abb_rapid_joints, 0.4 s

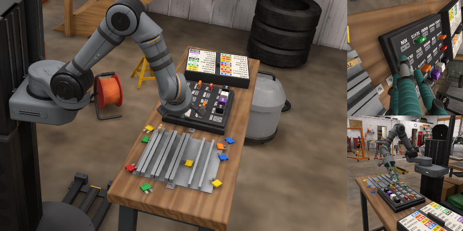R joints 46 -37 26 124 48 61 85, 507 46 75, 12 70 -70, -35 69 63, 32. Torso joints 732. Base. Camera 499 -1274 927, -1 83 -55, 99 8 11
MoveAbsJ [46.1,-37.1,26.0,123.8,47.7,60.9,85.3], vmax, fine, tool0;
g_MoveTo 32.4;
Set_torso [732.4];
Set_base [0.0,0.0,0.0];

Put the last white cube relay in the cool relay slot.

MoveAbsJ [49.9,-43.7,26.9,121.8,49.2,60.1,45.8], vmax, fine, tool0;
g_MoveTo 21.8;
Set_base [0.0,0.1,0.0];
